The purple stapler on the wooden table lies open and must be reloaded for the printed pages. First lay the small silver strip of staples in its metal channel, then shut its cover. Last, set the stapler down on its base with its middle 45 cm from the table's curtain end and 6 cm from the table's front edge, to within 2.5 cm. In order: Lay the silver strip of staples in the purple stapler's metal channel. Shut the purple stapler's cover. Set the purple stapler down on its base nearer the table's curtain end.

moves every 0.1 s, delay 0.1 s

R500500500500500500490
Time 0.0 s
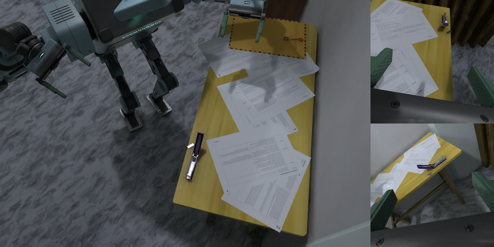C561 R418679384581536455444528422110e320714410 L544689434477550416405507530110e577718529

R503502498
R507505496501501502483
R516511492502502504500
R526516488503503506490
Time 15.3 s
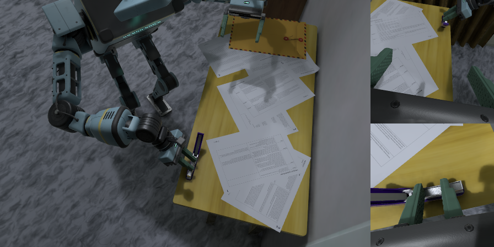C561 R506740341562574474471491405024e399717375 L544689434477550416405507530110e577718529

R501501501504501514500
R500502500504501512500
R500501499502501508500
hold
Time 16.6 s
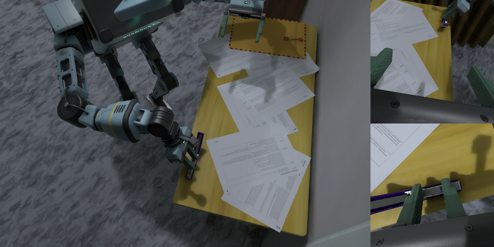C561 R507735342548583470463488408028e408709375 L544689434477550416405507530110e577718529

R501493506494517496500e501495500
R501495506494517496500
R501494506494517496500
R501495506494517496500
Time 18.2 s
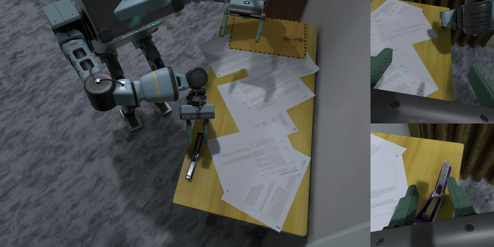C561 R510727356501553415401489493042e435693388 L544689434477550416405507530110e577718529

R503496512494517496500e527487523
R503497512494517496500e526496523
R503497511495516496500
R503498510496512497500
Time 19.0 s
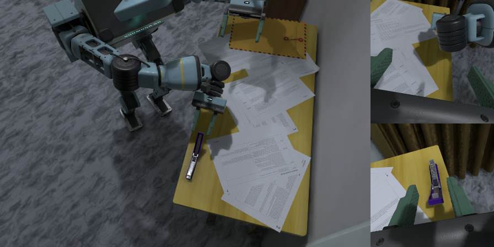C561 R512725363474544414404500529042e450693401 L544689434477550416405507530110e577718529

hold
R500501500
R500504499
R500509498500499500500e499501499
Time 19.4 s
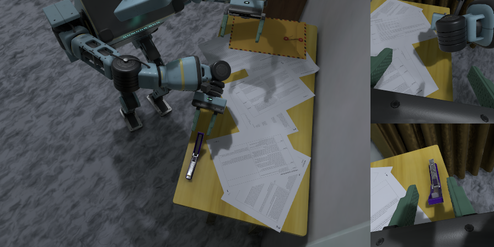C561 R512725363474544414404500530042e450693401 L544689434477550416405507530110e577718529

R499514497e499500499
R499517496500499500500e499498500
R500516497500498500500e500498500
R501510498
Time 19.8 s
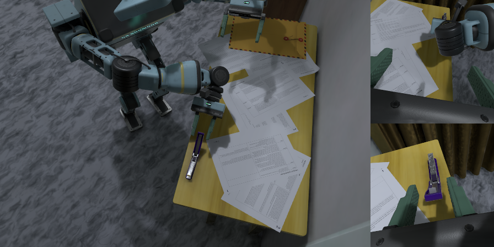C561 R512732361475544413404500528042e450693401 L544689434477550416405507530110e577718529

R500505499
hold
hold
R500500501500500500479
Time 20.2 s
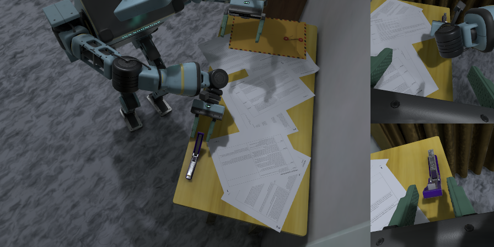C561 R512733361476544413404500527042e450693400 L544689434477550416405507530110e577718529

hold
R500500500
hold
hold
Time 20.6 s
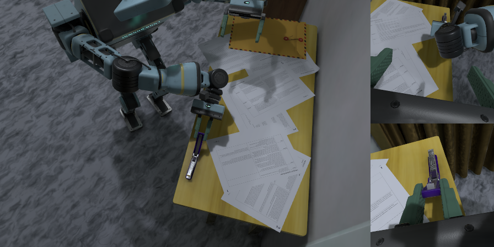C561 R512733361476544413404500527023e450693400 L544689434477550416405507530110e577718529

hold
R500498500503500499500
R500496500507500498500
R501494502512500496500
R501493505515500495500
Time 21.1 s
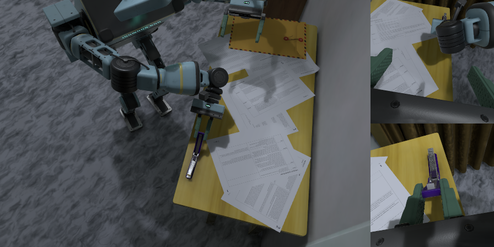C561 R512731362478556420404501527023e448691399 L544689434477550416405507530110e577718529

R503493509517500495500
R504494513517500496500
R505494518517500495500e497492499
R506495522518500495500e498486502
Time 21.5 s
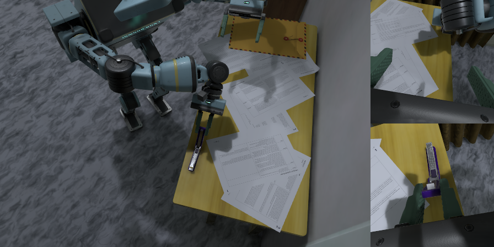C561 R513729367482574435404500527023e446688398 L544689434477550416405507530110e577718529

R507495524518500495500
R508496526518500495500
R508499526518500495500
R508499525518500494500e499495500
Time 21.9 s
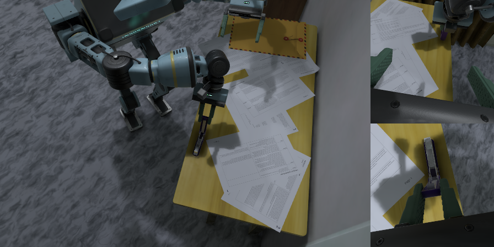C561 R517727379488590458404500527023e446686398 L544689434477550416405507530110e577718530

R507500523518500494500
R505500521518500495500
R505503518519500495500
R504503513519500495500
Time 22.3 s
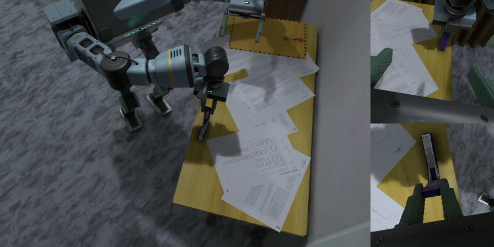C561 R519728388496599485404500527023e445686397 L544689434477550416405507530110e577717530

R502504508518500495500
R501505503518500495500
R499507497518500495500
R497510491517500495500
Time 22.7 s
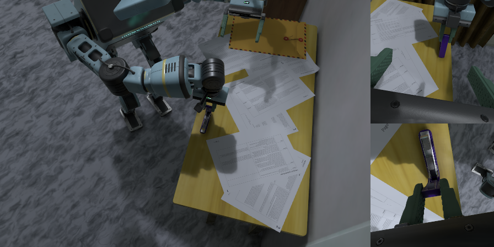C561 R520729390504599513404500527023e443691394 L544689434477550416405507530110e577717530

R495516485512500497500
R495522481505500499500
R496526482501500500500
R495526485
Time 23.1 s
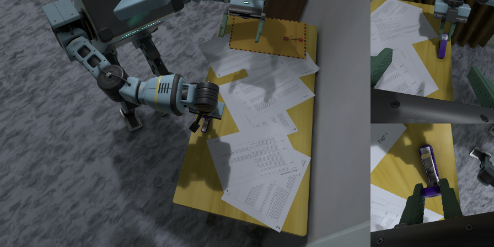C561 R518736383508596526404500527023e441697392 L544689434477550416405507530110e577717530

R496522490
R498515494
R499508497
hold
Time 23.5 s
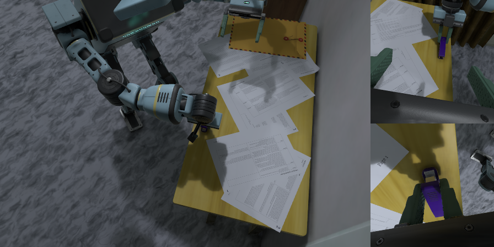C561 R517742380508596526404501527023e441700391 L544689435477550416405507530110e577717530

hold
hold
R500496501498500501497
R501489503497500501497
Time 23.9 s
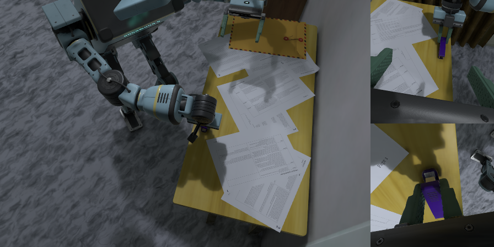C561 R517741380507597525404500527023e441699391 L544689434477550416405507530110e577717530

R504479511497500501497
R506474520496500501497
R510479532496500501497
R513490541497500501497
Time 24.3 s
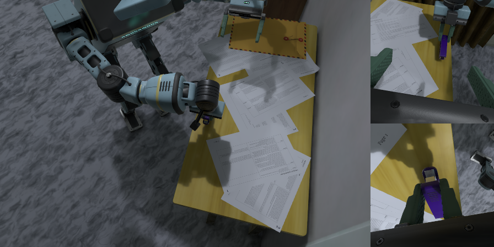C561 R520732391506598519404501527023e442694393 L544689434477550416405507530110e577717530

R514500544498500501497
R512506541498500501497
R508515529499500501497
R505522516500500500497
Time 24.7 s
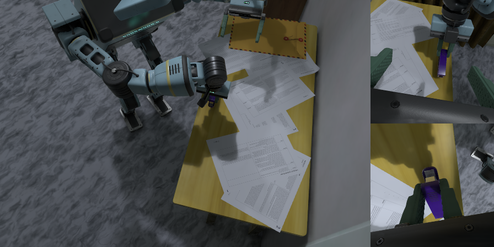C561 R525735406505599517404500527023e446696396 L544689434477550416405507530110e577717530

R502519506501500500497
R500511501501500500497
R500505500500500500497
hold
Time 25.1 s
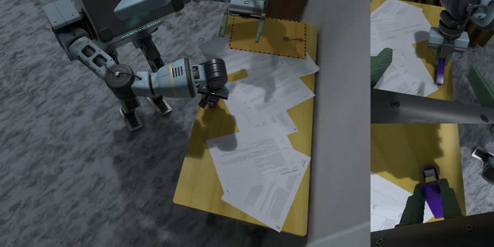C561 R525740408505598518404500527023e446699396 L544689434477550416405507530110e577717530

hold
R500502500500500500512
hold
R500501500499500500500
hold
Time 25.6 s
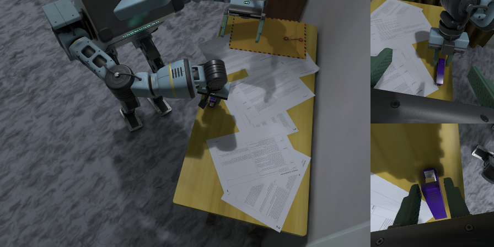C561 R525741408505598518404500527035e446699396 L544689434477550416405507530110e577717530

R500498499500500500536
R500494498
R500487499
R499474498
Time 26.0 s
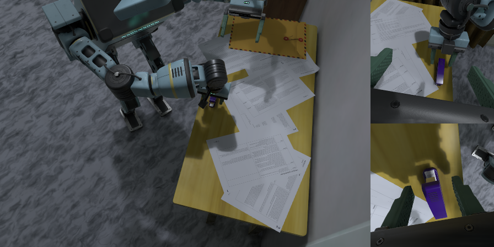C561 R525739407505598518404500527070e446698396 L544689434477550416405507530110e577717530

R498463496
R499458495
R499460496
R499470497
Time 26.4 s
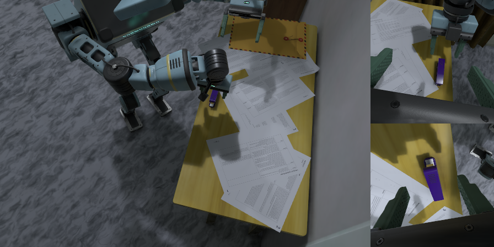C561 R525723405505598518404500527071e447688399 L544689434477550416405507530110e577717530

R499482498
R500492499
hold
hold
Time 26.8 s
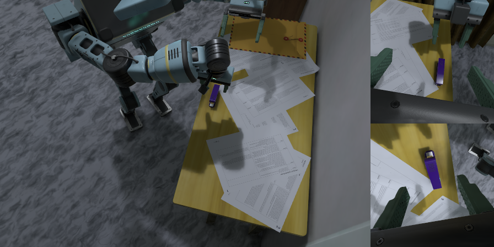C561 R524716405505598517404500527071e448685400 L544689434477550416405507530110e577717530

hold
hold
hold
hold
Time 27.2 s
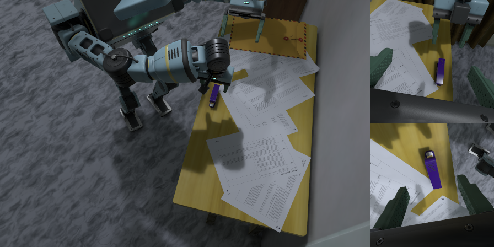C561 R524716405505598517404500527071e448685400 L544689434477550416405507530110e577717530

hold
hold
hold
hold
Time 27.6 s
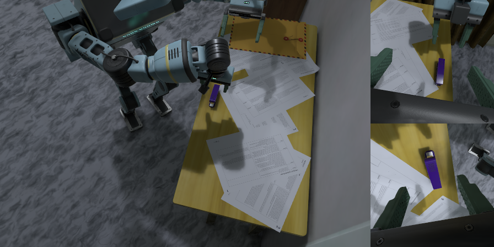C561 R524716405505598517404500527071e448685400 L544689434477550416405507530110e577717530

done
